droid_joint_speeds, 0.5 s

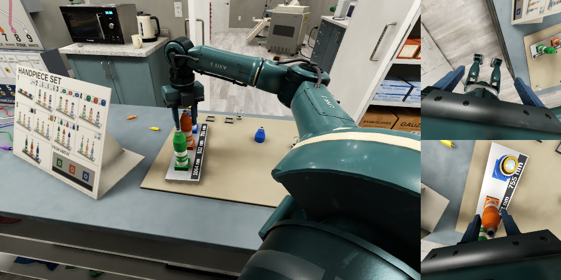R joints 87 61 -79 85 -92 98 -134, 497 -387 124, 1 0 -100, -38 -93 -1, 45. L joints 150 10 -109 80 -32 97 -117, 352 7 401, 0 0 -100, 0 -100 0, 110. Torso joints 376. Base. Head -47 38. Camera 88 -63 457, 54 -58 -62, -73 -68 0

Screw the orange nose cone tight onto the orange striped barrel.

[-0.01, 0.00, 0.01, 0.00, 0.00, 0.00, -0.44, 0.78, 0.00, 0.00, 0.00, 0.00, 0.00, 0.00, 0.00, 0.00, 0.000, 0.000, 0.000, 0.000, 0.00, 0.00]
